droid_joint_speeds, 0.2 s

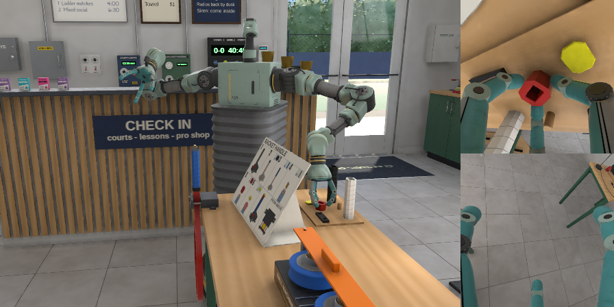R joints -13 76 56 141 -131 101 -81, 390 -409 441, 81 7 -59, 3 -100 -7, 142, tips 0 -82 147, 71 41 147, -71 41 147. L joints 67 72 -104 109 66 -66 112, 416 454 34, 26 17 -95, -74 -59 -31, 40, tips 0 27 147, 24 -14 147, -25 -14 147. Torso joints 429. Base. Camera 1853 718 598, -88 -40 -25, -41 91 -1

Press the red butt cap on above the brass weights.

[0.00, 0.00, 0.00, 0.00, 0.00, 0.00, 0.00, 0.00, 0.000, 0.000, 0.000, 0.000, 0.000, 0.000, 0.000, 0.000, 0.000, 0.00, 0.00, 0.00, 0.00, 0.00, 0.00, 0.00, 0.84, 0.000, -0.006, 0.000, -0.009, 0.005, 0.000, 0.010, 0.006, 0.000, 0.000, 0.000, 0.000, 0.00]
